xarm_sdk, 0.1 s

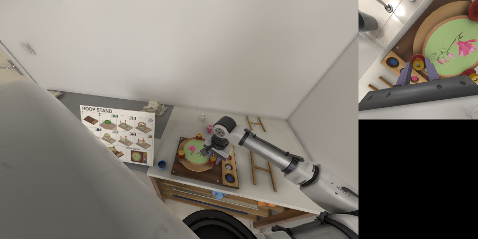R 577 101 103, 0 -1 -100, 9 100 -1, 35. Base. Camera 236 51 645, 58 45 -68, 61 -79 0
arm.set_servo_cartesian([577.1, 101.4, 102.6, -179.3, 0.1, 174.7])
arm.set_gripper_position(273)
base.move(0.0, 0.0, 0.0)

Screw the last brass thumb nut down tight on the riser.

arm.set_servo_cartesian([577.0, 101.6, 102.8, -179.3, 0.1, 193.7])
arm.set_gripper_position(2)
base.move(0.2, -0.1, 0.0)
